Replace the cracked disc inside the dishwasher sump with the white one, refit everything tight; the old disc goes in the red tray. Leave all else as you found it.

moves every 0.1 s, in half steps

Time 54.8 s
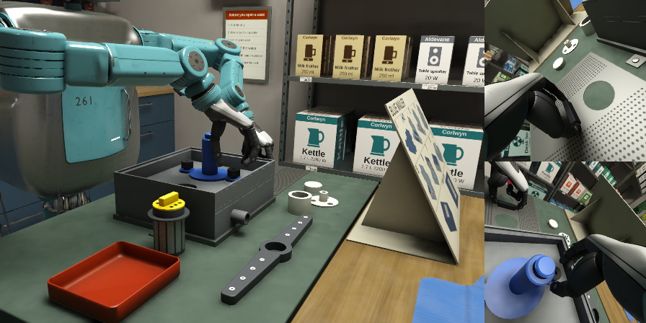C515 R498557470500600500597500525043t515518625i524576625m506576625e424506410 L516583535500600500412500547031t515486624i515423625m506455563e488506615

R455424455500512500500 Lt500502500i500498500
R439430442500510500500 L500498500t500502500i500498500
R430438432500510500500 L499486499t500507500i500492500m500501504
R427444429501510501500 L499472499t500505500m500501506
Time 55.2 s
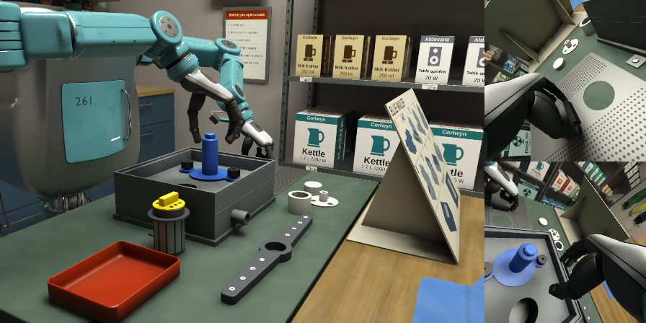C515 R487542458501600500598499517049t515515625i524579625m506579625e412498400 L516582535500600500412500547036t515489624i515419625m506456564e488505615

R424450426500510503500 L500466500m500500506
R423456425499510501500 L500468500m500500506
R423468425499510501500 L500478500m500500506
R428480430501510501500
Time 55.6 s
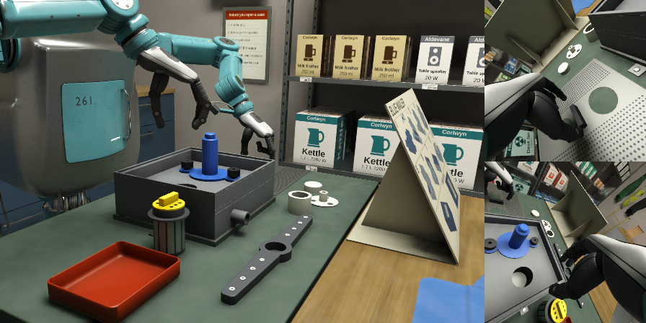C515 R471533443501600500599499510049t515515625i524579625m506579625e393495391 L516576535500600500412500547042t515492624i515415625m506456572e486504616

R448498450501510501500
R469512472499510501500
R489514489
hold
